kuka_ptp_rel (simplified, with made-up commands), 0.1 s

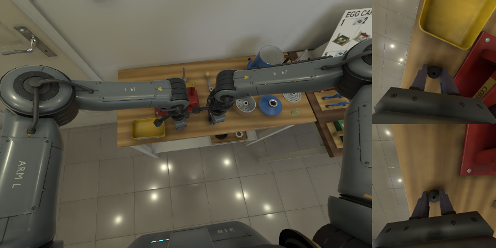R joints 99 29 -126 106 -57 -1 -116, 441 -163 816, 0 0 -100, 99 17 0, 27. L joints 94 4 -119 91 -61 4 97, 439 -3 817, 0 0 -100, 98 18 0, 34. Torso joints 465. Base. Camera 212 -7 1489, 31 -4 -95, -13 -99 0

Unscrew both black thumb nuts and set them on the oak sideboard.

R: GRIP(42.2)
L: GRIP(42.2)
